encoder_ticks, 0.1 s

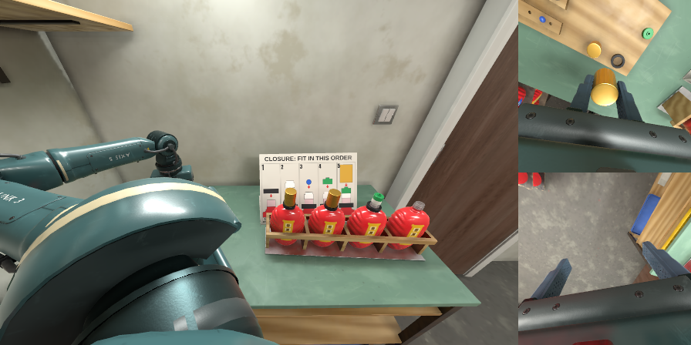R joints -23 125 34 115 -58 82 -140, 377 -299 344, 0 0 -100, 0 100 0, 110. L joints 84 137 -91 115 -89 83 51, 108 589 197, 0 1 -100, 96 -29 0, 35. Torso joints 442. Base. Head 56 32. Camera 79 74 591, 47 70 -54, 83 -56 0
1790,3469,2430,3359,1383,2983,456,110,3004,3603,1011,3352,1040,2995,2625,35,442,0,0,2048,2685,2417

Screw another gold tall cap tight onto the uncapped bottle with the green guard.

1790,3469,2430,3359,1382,2982,456,110,2978,3545,1087,3399,1074,3039,2800,31,442,0,0,2048,2684,2417
